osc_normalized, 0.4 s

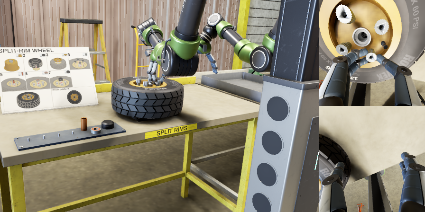R 555 -198 187, 1 -8 -100, -34 -94 7, 126, tips 0 -75 146, 12 74 147, -12 74 147. L 559 44 156, 0 0 -100, 19 -98 0, 17, tips 0 18 145, 12 -17 147, -12 -15 146. Base. Camera -568 777 436, 80 -53 -29, -54 -84 5

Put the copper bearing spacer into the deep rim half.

[0.000, 0.000, 0.000, 0.000, 0.000, 0.000, -1.00, 0.000, 0.000, 0.000, 0.000, 0.000, 0.000, 0.000, 0.000, 0.000, 0.003, 0.053, 0.123, 0.001, 0.002, 0.194, 0.44, 0.000, 0.061, 0.003, 0.000, -0.046, 0.001, 0.000, -0.059, 0.002, 0.000, 0.000, 0.000]
